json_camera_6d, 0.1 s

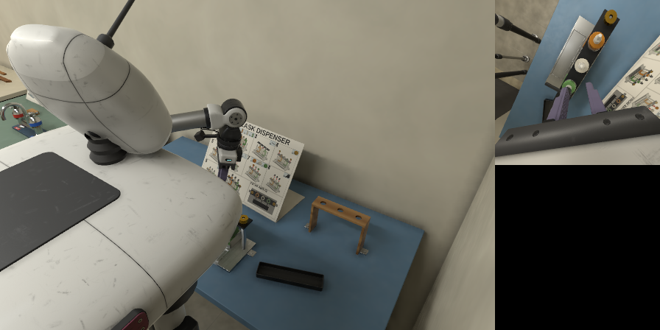R -80 43 1035, -19 83 53, -13 -55 82, 33. Base. Camera 852, -1 -83 -56
{"arm": {"position": [-0.080, 0.043, 1.035], "rotation": [-0.973, -0.086, -0.212, -0.131, -0.551, 0.824], "gripper": 0.033}, "base": [0.000, 0.000, 0.000]}

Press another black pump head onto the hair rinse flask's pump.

{"arm": {"position": [-0.111, 0.035, 1.083], "rotation": [-0.983, -0.103, -0.152, -0.070, -0.554, 0.829], "gripper": 0.033}, "base": [0.000, 0.000, 0.000]}
